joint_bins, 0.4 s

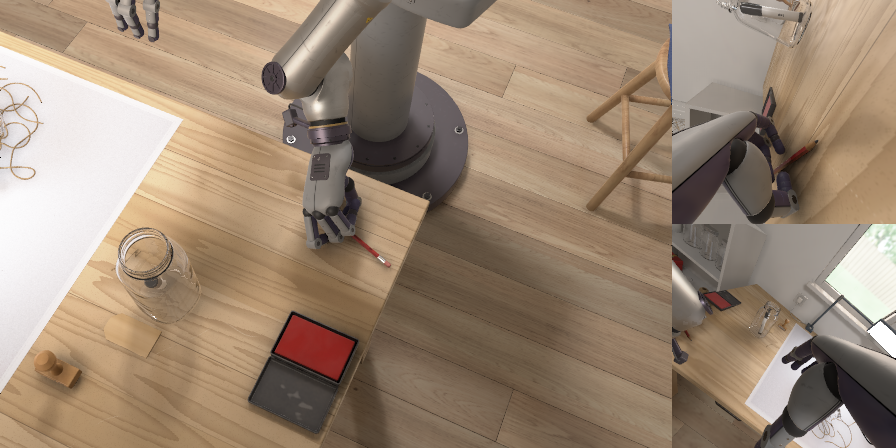R joints -32 30 106 -53 26 49, 546 0 241, 0 0 -100, 93 38 0, 106, tips 16 -12 136, 28 115 137, 6 116 138, -18 116 134. L joints 1 51 99 72 -58 -85, 548 364 -2, -9 55 -83, -93 -34 -12, 8, tips 17 -30 113, 25 -72 114, 5 -37 99, -11 -31 88. Camera 920 664 987, -33 -29 -90, -68 73 1

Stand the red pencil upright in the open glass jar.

128 128 128 128 128 128 255 128 128 128 128 128 128 128 128 128 128 128 128 129 128 128 127 128 128 1 128 126 128 128 132 128 128 128 128 128 128 128
